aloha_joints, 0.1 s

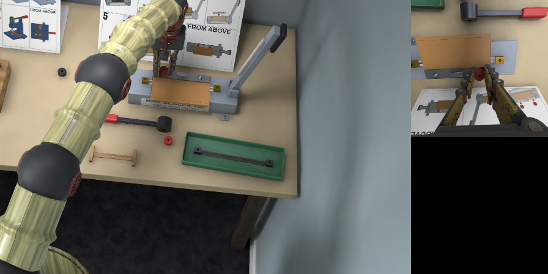R joints 39 58 19 41 1 62 -18, 655 -508 100, 0 1 -100, 37 93 1, 23. Torso joints 286. Camera -391 -116 1665, 44 -24 -86, -30 -95 11
[0.687, 1.019, 0.325, 0.724, 0.010, 1.074, -0.317, 0.18, 0.286]

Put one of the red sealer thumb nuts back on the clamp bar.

[0.687, 1.024, 0.324, 0.721, 0.008, 1.073, -0.317, 0.11, 0.286]
